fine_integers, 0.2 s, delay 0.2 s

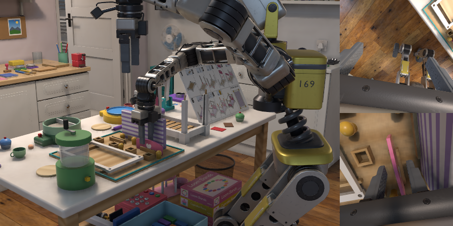R 456 -110 53, 1 -1 -100, -55 -84 0, 35. L 427 283 400, 0 0 -100, 0 -100 0, 110. Base. Camera 199 1369 580, 11 -96 -27, -99 -11 0
45611,-10983,5337,30055,-8975,109,3515,42673,28262,40013,31410,4,4,11000,0,0,0

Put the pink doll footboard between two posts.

45599,-10986,5357,30054,-8976,102,15,42678,28265,40008,31410,5,3,11000,-12,0,-2
